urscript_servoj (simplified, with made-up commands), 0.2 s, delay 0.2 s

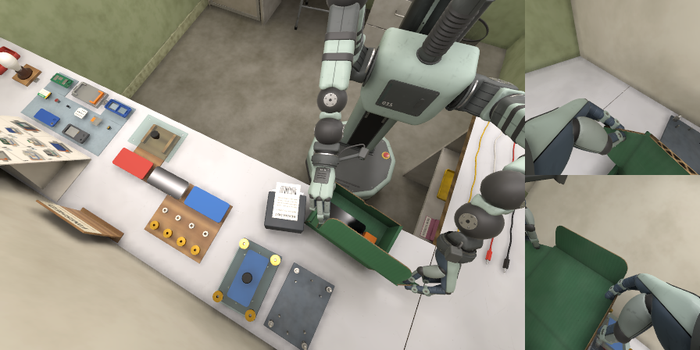R joints 165 9 10 115 -2 20 4, 590 -125 205, 53 32 -79, 84 -4 54, 40, tips 2 10 103, 20 60 105, 10 66 106, -8 34 55. L joints 125 18 76 68 71 3 41, 669 102 190, 48 -58 -66, -51 -79 32, 0, tips 14 -32 104, 18 -41 105, 8 -46 107, -9 -36 47. Torso joints 561. Base. Camera 740 -191 809, -29 -18 -94, -39 92 -6
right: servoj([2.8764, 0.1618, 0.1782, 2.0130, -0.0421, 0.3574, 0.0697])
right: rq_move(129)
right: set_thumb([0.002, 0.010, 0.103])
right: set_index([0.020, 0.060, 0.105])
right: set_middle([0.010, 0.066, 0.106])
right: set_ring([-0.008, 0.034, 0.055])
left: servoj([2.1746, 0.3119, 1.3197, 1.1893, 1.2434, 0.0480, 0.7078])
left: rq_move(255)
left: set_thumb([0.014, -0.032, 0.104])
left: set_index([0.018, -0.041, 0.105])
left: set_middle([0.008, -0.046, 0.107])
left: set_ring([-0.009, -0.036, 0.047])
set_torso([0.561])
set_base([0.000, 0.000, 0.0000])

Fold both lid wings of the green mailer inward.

right: servoj([2.9165, 0.0998, 0.2464, 1.9808, 0.2095, 0.2454, 0.5059])
right: rq_move(158)
right: set_thumb([0.013, 0.016, 0.104])
right: set_middle([0.005, 0.059, 0.105])
left: servoj([2.1739, 0.3199, 1.3142, 1.1872, 1.2515, 0.0523, 0.7091])
left: set_thumb([0.017, -0.058, 0.091])
left: set_index([0.016, -0.029, 0.098])
left: set_middle([0.004, -0.031, 0.097])
set_base([0.000, 0.000, -0.0001])
